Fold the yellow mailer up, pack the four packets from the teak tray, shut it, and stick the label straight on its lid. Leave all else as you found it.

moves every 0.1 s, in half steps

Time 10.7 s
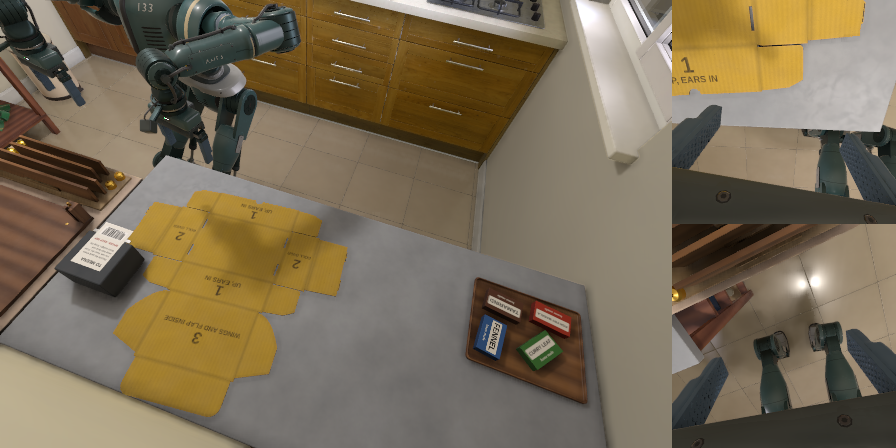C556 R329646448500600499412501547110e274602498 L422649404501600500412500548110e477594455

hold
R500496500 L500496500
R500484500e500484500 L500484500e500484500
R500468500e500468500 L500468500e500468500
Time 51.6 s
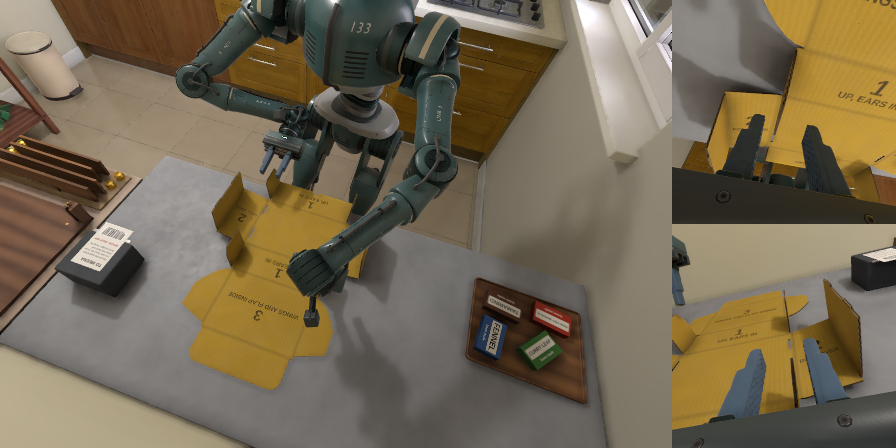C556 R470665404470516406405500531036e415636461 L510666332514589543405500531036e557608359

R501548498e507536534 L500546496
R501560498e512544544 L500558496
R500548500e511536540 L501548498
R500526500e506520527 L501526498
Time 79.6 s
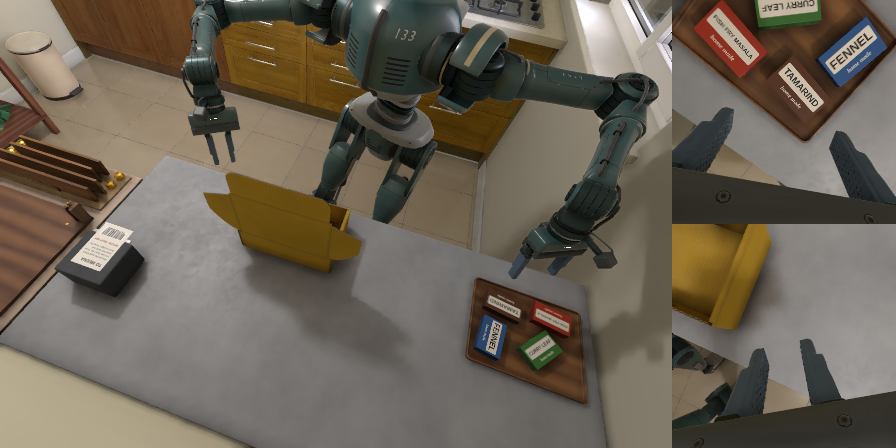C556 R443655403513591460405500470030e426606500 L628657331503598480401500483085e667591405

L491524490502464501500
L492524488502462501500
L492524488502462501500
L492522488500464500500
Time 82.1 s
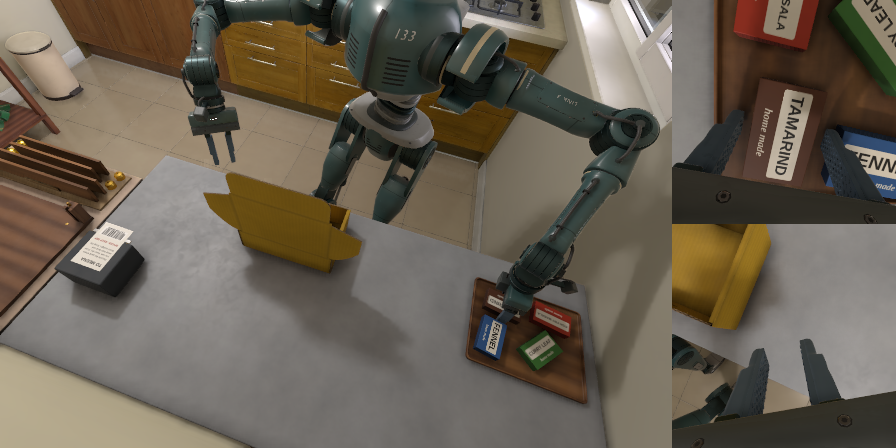C556 R443655403513591460405500470030e426606500 L625686322515599492454500411072e655594378

hold
L502500501500500500497
hold
hold
L500500500500500500497
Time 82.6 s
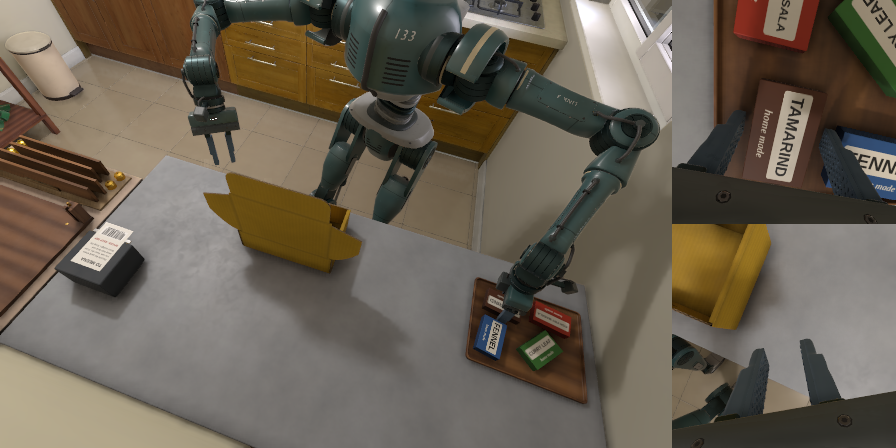C556 R443655403513591460405500470030e426606500 L625686322515599492454500411069e655594379

hold
L500500500500500500497
hold
L500500500500500500497
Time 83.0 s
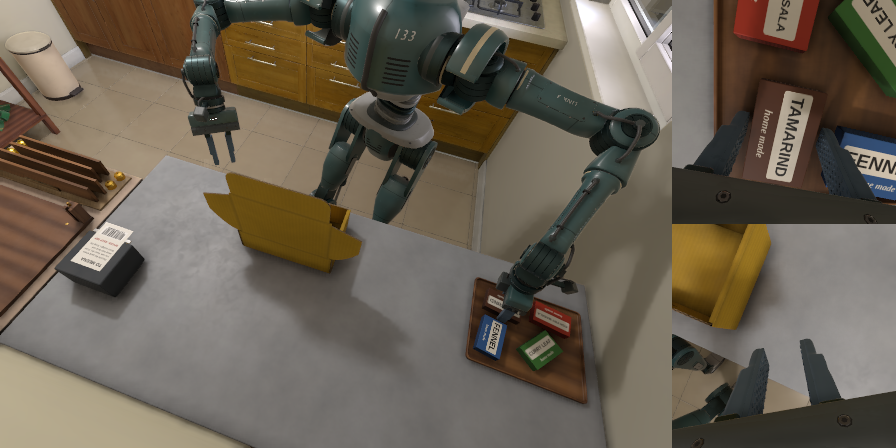C556 R443655403513591460405500470030e426606500 L625686322515599492454500411063e655594379

hold
L500500500500500500497
hold
L500500500500500500497
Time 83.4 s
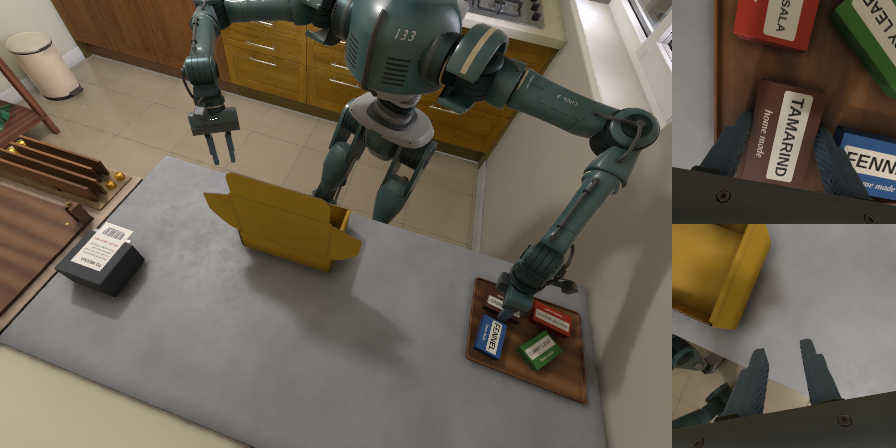C556 R443655403513591460405500470030e426606500 L625686322515599492454500411057e655594379

hold
L500500500500500500497
hold
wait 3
L500482500
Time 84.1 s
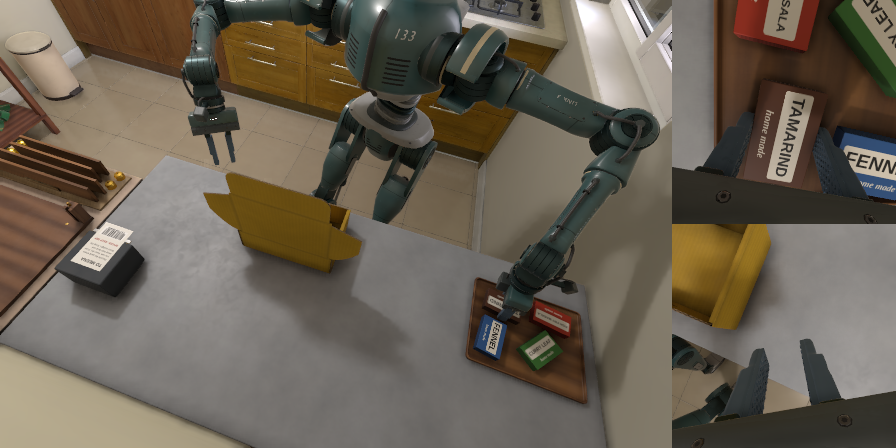C556 R443655403513591460405500470030e426606500 L625686322515599492453501411054e655594379

L497460501500502500500
L484432506500512500500e520498526
L470412514500524500500e522500531
L451414523498530499500e514500523
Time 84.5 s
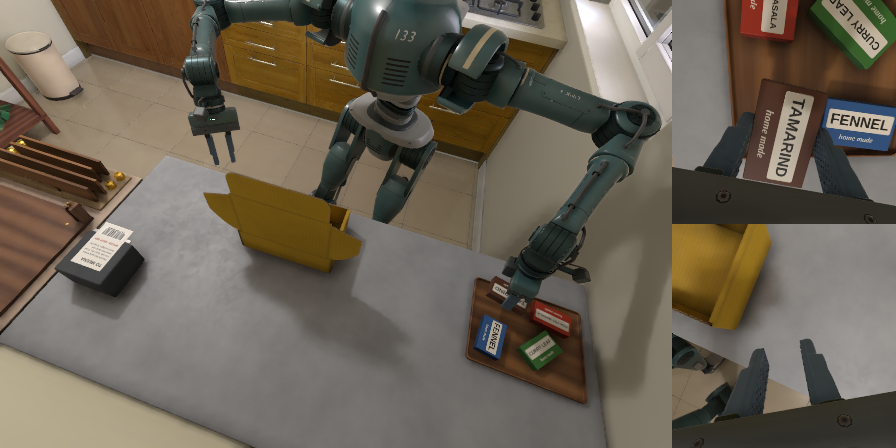C556 R443655403513591460405500470030e426606500 L620670324514598490443500418054e658594384

L436432529500530500500
L418460535500530500500
L405484540500530500500
L403494544500528500500
